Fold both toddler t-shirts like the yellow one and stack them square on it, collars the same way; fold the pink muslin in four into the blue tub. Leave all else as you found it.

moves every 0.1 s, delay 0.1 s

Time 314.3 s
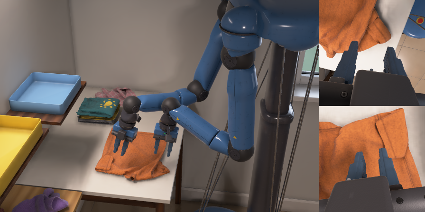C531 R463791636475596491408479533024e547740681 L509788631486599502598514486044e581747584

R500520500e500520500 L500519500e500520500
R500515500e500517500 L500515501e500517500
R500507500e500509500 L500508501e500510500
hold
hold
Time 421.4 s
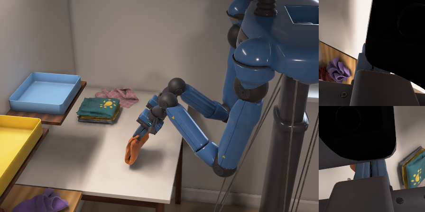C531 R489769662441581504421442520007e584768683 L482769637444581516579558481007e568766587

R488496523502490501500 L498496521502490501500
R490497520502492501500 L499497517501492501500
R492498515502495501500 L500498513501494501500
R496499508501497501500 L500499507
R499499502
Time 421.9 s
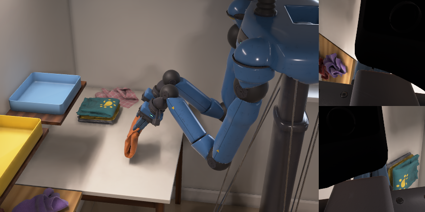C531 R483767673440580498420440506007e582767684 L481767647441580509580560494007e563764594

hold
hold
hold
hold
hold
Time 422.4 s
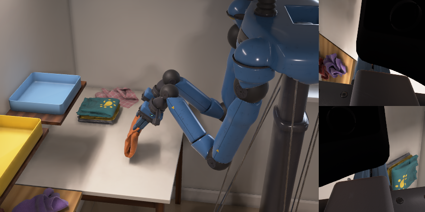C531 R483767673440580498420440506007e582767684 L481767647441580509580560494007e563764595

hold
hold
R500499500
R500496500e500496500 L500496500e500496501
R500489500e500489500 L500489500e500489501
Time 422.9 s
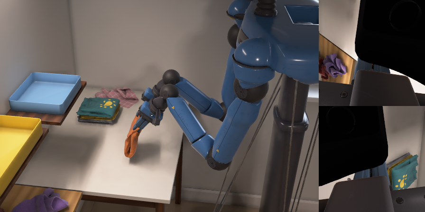C531 R483767673440580498420440506007e582767684 L481767646441580509580560494007e563764595

R500482500e499482500 L500482500e499482501
R501476500e498480500 L501476500e498479502
R501475500e497479499 L501475499e498479502
R500477500e498480500 L500477500e499480501
R500480500e499480500 L500480500e499480501
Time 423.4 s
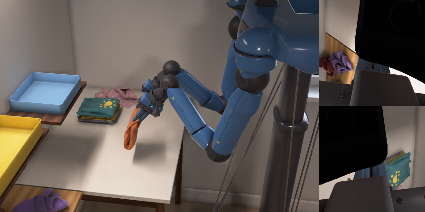C531 R483755673440580498420440506007e581758684 L481755646441580509580560494007e563755595

R500482500e501481500 L500481500e500480500
R500481500e500480500 L500481500e500480500
R500480500e500480500 L500481500e500480500
R500480500e500480500 L501480499e500480500
R500482500e502480500 L501481499e501480500
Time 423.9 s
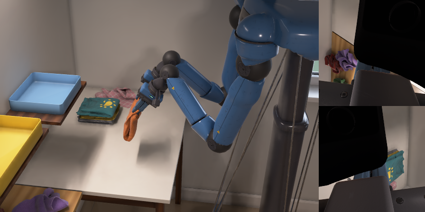C531 R483744673440580498420440506007e580747683 L481744647441580509580560494007e562744596

R501486500e505480501 L500486500e502481498
R501493500e504488501 L500494500e502488498
hold
hold
hold
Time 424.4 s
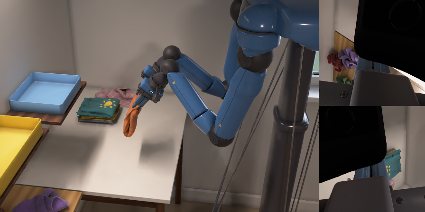C531 R483740673440580498420440506007e582740684 L481740646441580509580560494007e563737595

hold
L500499500
hold
hold
hold
hold
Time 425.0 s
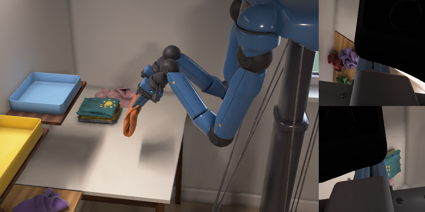C531 R483739673440580498420440506007e582740684 L481740646441580509580560494007e563737595

hold
hold
hold
hold
hold
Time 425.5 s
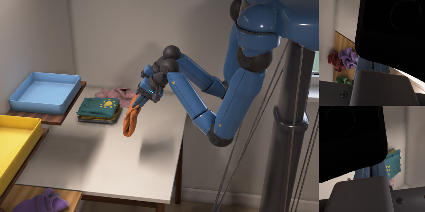C531 R483739673440580498420440506007e582740684 L481740646441580509580560494007e563737595

hold
hold
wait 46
B501498500
B504492499
B509482497
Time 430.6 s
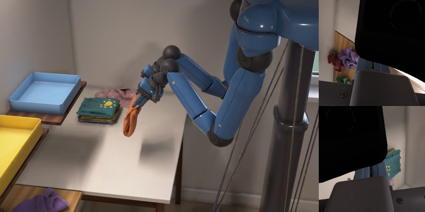C531 R483739673440580498420440506007e582740684 L481740647441580509580560494007e563737595

B515472495
B519463494
B523455493
B526450493
B528446492
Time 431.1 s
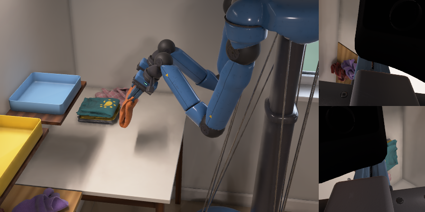C531 R475739696440580499421440508007e573740708 L472740670441580510580560492007e553737620

B529444491
B529444491
R500500500 B528445492
B527448492
B524453492
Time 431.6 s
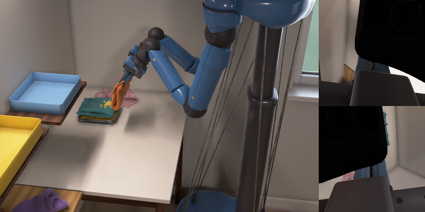C531 R465739729440580501421440510007e565740735 L462740703441580512579560490007e542737647

B521460493
B517468495
B512477497
B506487498
hold
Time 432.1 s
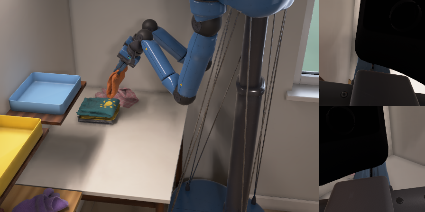C531 R458740756440580502421440512007e558740759 L454740730442580513579560488007e533737671

hold
hold
hold
hold
hold
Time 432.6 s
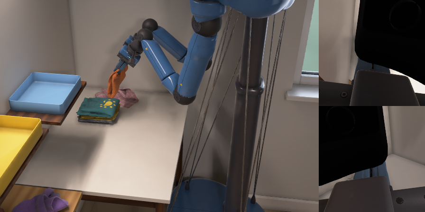C531 R458739754440580503421440512007e558740758 L455739728441580514579560488007e533737671

hold
hold
hold
hold
hold
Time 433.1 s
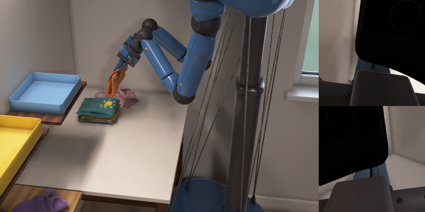C531 R458739755440580502421440512007e558740759 L454740729442580513579560488007e533737671

hold
hold
hold
hold
hold
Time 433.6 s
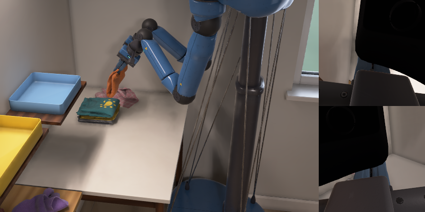C531 R458739755440580502421440512007e558740758 L454740729442580513579560488007e533737671

hold
R500500500 L500500500
R500505500e500505500 L500505500e500505500
R500513500e500513500 L500513500e500513500
R500520500e501519500 L500520500e500519499
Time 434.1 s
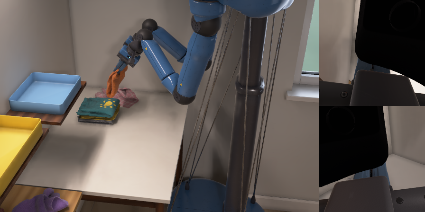C531 R458740755440580502421440512007e558741758 L454741729442580513579560488007e533737671

R500523500e503521500 L500523500e501521499
R500524500e503521500 L500524500e502521498
R501521500e501520500 L500521500e501520499
R501514500e497520500 L501514500e498519502
R500506500e495513500 L501505500e498512503
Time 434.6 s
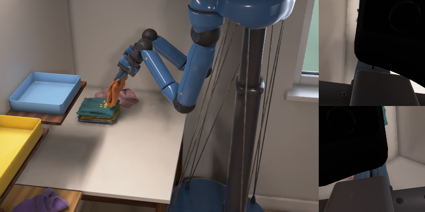C531 R458753755440580502421440512007e559752759 L454753729442580513579560488007e533749671

hold
hold
hold
R501500500
hold
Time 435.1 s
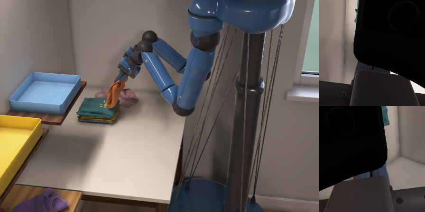C531 R458754755440580502421440512007e558755758 L454754729442580513579560488007e533752671

hold
hold
R503504498 L503505497
R507509495 L506509495
R508513494 L507512494
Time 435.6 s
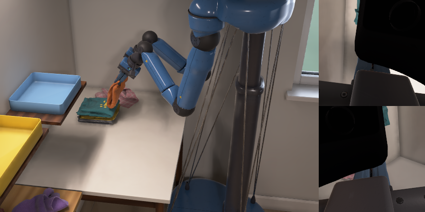C531 R459755755440580502421440512007e559755759 L455756729442580513579560488007e533752671

R507514494 L507514494
R504512494 L504512495
R501508496 L501508496499499500500
R497505498500499499500 L497505498499499499500
R493501500499499498500 L493501500500500498500
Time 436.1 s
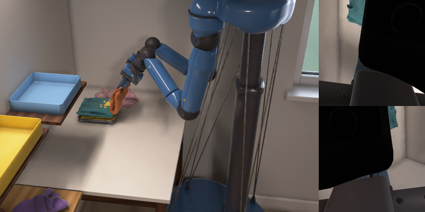C531 R461762752440580502421440512007e565755759 L457762726441580513579560488007e538754666

R487499502499500497500 L487499501500500497500
R482498503500500496500 L482499502499500497500
R479499503500500496500 L479499503499500497500
R479500503499500497500 L479499503500500496500
R481500502499500496500 L481500503500500496500
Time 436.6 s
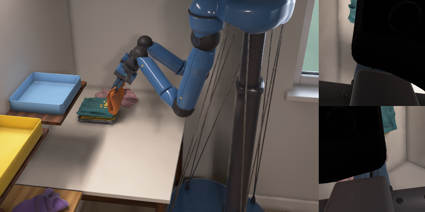C531 R454762753444583501418445512007e554755758 L450762727446583512582556487007e531752670

R483501502500500495500 L483501503499500496500
R483502503500500495500 L483502502499500495500
R483503503499500496500 L483503502499500495500
R485503502499500497500 L486503502500500496500
R490502502500500497500 L490502502500499497500
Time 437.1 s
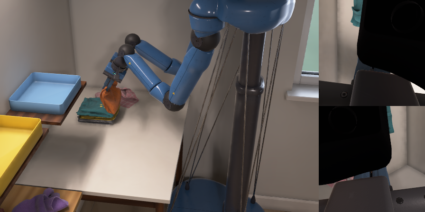C531 R443763754452588500413452513007e541752758 L439763728454588510587548486007e521748676

R495500501500500498500 L495500501
L499499500500500500500
hold
hold
hold
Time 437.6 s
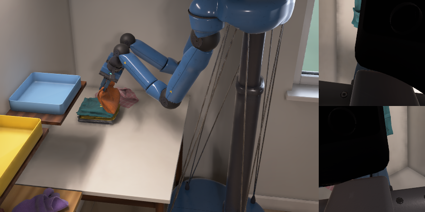C531 R440763755454589500412455513007e537750758 L436764729456589510588545487007e518746677

R496502501500500499500 L496501501500500499500
R491504501499500497500 L491503501499500497500
R487506502499500495500 L487506502499500495500
R485508503499499494500 L485508503499500494500
R485510502499499493500 L485509502499500493500
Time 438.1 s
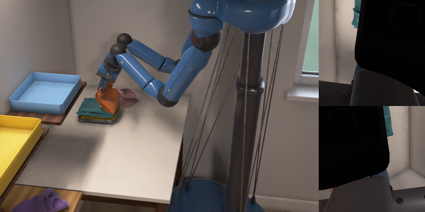C531 R436766755459591499410460514007e530748758 L432766729461592509591540486007e513743680

R486510502499500493500 L486510502499500493500
R487511502499500494500 L487511502499500494500
R488512502499500494500 L488511502500500494500
R488513502499500493500 L488512502500500494500
R488514502499500493500 L488514501499500494500
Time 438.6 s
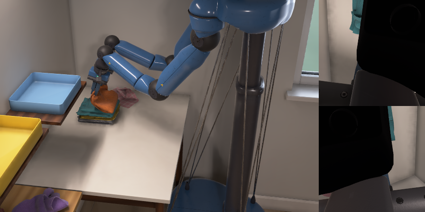C531 R429772756470595497405471514007e521744759 L425772730472596508595529486007e505738683

R489515501499500494500 L490515501499500494500
R491515501499500495500 L491515502499500494500
R493514501500500495500 L492515501499500494500
R494514501500500496500 L493514501500500496500
R494515501499500496500 L495515501500500496500
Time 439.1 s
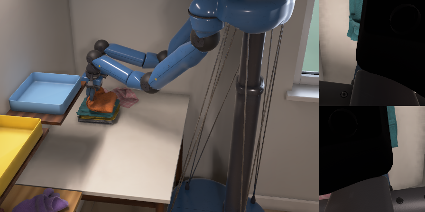C531 R423781757483598496402483514007e511737759 L419781731484599506598516485007e495730686

R495515501499500496500 L496515501499500496500
R496512501500500497500 L496512501499500497500
R498509501500500498500 L498509500500500498500
R499504500500500499500 L499504499
L500501499
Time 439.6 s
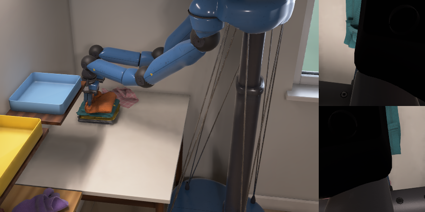C531 R420788758488599495402489514007e507734760 L417788732490599505598511485007e491725687

hold
R501500500
hold
hold
hold
R500500501 L500500501
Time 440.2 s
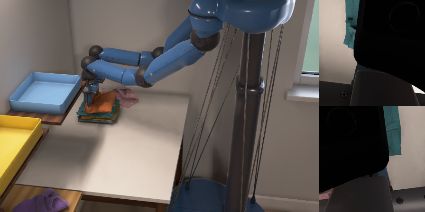C531 R421788758488599495402489514007e507734760 L417788732490599505598511485007e491725687

hold
hold
L500499500
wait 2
R501501499 L501501499
R502503499 L502503499
R502504499 L502504499500499499500
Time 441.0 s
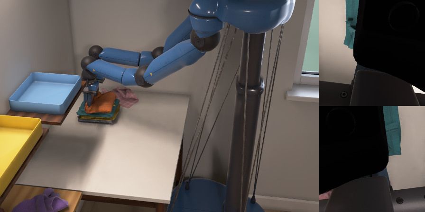C531 R421789758488599495402489514007e507734760 L417788732490599505598511485007e491725687

R501503499500500500507 L501503500499499499507
R499501500 L499501500500500500500
R497500501500500501523 L497500500500500501523
R494499501 L494499500500500501500
R492498501500500501537 L492498501500500501519
